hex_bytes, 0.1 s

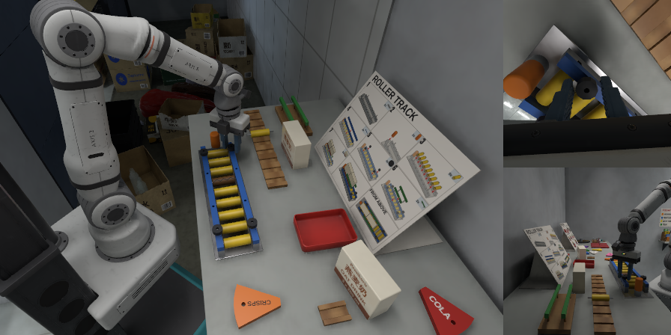R -68 618 741, 0 100 0, 88 0 -47, 33. Base. Camera 683, -1 69 72, 100 1 0

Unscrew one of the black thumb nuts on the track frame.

800800800802800811B33800800800
